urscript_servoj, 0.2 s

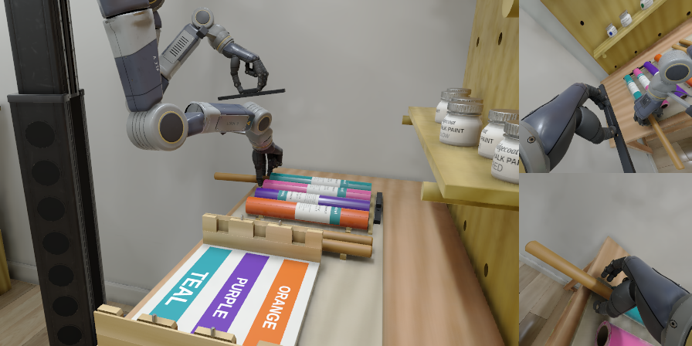R joints -16 16 -29 69 27 -46 -32, 409 127 37, 5 5 -100, 41 91 7, 50, tips 15 14 125, 24 79 125, 6 79 125, -10 41 64, -22 40 58. L joints 16 0 4 137 29 -97 -26, 374 202 295, 17 -6 -98, -92 35 -18, 42, tips 14 -19 124, 24 -75 126, 7 -75 125, -10 -43 55, -22 -42 50. Torso joints 665. Base. Camera 241 -980 395, 13 95 -29, 99 -13 2
servoj([-0.2851, 0.2779, -0.4978, 1.2076, 0.4630, -0.7958, -0.5538]) # right
rq_move(123) # right
set_thumb([0.015, 0.014, 0.125]) # right
set_index([0.024, 0.079, 0.125]) # right
set_middle([0.006, 0.079, 0.125]) # right
set_ring([-0.010, 0.041, 0.064]) # right
set_little([-0.022, 0.040, 0.058]) # right
servoj([0.2837, -0.0022, 0.0661, 2.3979, 0.5016, -1.6904, -0.4624]) # left
rq_move(144) # left
set_thumb([0.014, -0.019, 0.124]) # left
set_index([0.024, -0.075, 0.126]) # left
set_middle([0.007, -0.075, 0.125]) # left
set_ring([-0.010, -0.043, 0.055]) # left
set_little([-0.022, -0.042, 0.050]) # left
set_torso([0.665])
set_base([0.000, 0.000, 0.0000])

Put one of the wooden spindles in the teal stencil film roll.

servoj([-0.3140, 0.2713, -0.5055, 1.2364, 0.4209, -0.8300, -0.4816]) # right
rq_move(124) # right
set_thumb([0.015, 0.015, 0.125]) # right
set_ring([-0.010, 0.041, 0.066]) # right
rq_move(183) # left
set_thumb([0.017, -0.038, 0.120]) # left
set_index([0.023, -0.065, 0.124]) # left
set_middle([0.007, -0.067, 0.123]) # left
set_ring([-0.011, -0.044, 0.055]) # left
set_little([-0.021, -0.041, 0.051]) # left
set_base([0.000, 0.000, -0.0001])
